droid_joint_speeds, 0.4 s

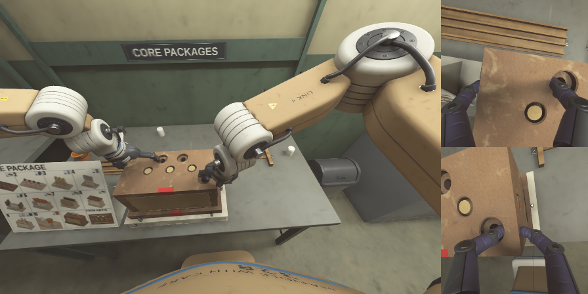R joints 106 -3 -108 111 -65 -13 -54, 356 -6 241, 32 18 -93, -18 -95 -24, 20, tips 0 -22 145, 0 14 147. L joints 107 38 -115 113 -65 -14 -97, 447 267 241, 36 0 -93, 17 -98 7, 102, tips 0 61 146, 0 -57 147. Torso joints 580. Base. Camera 97 -4 689, 67 -6 -74, -8 -100 0

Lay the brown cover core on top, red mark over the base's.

[0.00, 0.00, 0.00, -0.01, 0.00, 0.01, -0.01, 0.69, 0.000, -0.042, 0.008, 0.000, 0.063, 0.012, 0.00, 0.00, 0.00, -0.01, 0.01, 0.00, -0.01, 0.05, 0.000, 0.047, -0.002, 0.000, -0.062, 0.002, -0.001, 0.000, 0.000, 0.000]
